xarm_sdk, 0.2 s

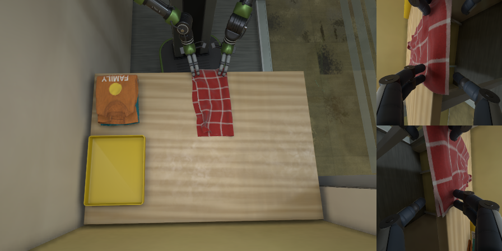R 308 -55 -10, 87 12 -48, 49 -7 87, 53, tips 0 -35 146, 12 35 147, -12 35 147. L 327 71 -9, 80 -36 -48, -49 7 -87, 53, tips 0 36 145, 12 -35 147, -12 -34 147. Base. Camera 820 -185 1093, -22 5 -97, 16 99 1
right.set_servo_cartesian([307.9, -55.3, -10.3, 119.2, -6.9, 94.0])
right.set_gripper_position(358)
right.move_thumb(0.0, -35.5, 145.7)
right.move_index(11.5, 34.6, 146.6)
right.move_middle(-11.5, 35.0, 146.7)
left.set_servo_cartesian([327.1, 71.4, -9.3, -119.2, -7.1, -110.4])
left.set_gripper_position(357)
left.move_thumb(0.0, 35.6, 145.4)
left.move_index(11.5, -34.7, 146.6)
left.move_middle(-11.5, -34.3, 146.5)
base.move(0.0, 0.0, 0.0)

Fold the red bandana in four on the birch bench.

right.set_servo_cartesian([308.0, -55.3, -15.2, 119.2, -6.8, 94.0])
right.set_gripper_position(360)
right.move_thumb(0.0, -35.8, 145.7)
right.move_middle(-11.5, 34.5, 146.7)
left.set_servo_cartesian([327.2, 71.4, -14.3, -119.2, -7.1, -110.4])
left.set_gripper_position(360)
left.move_thumb(0.0, 35.5, 145.4)
left.move_index(11.5, -34.2, 146.7)
left.move_middle(-11.5, -34.7, 146.6)
base.move(0.0, 0.1, 0.0)
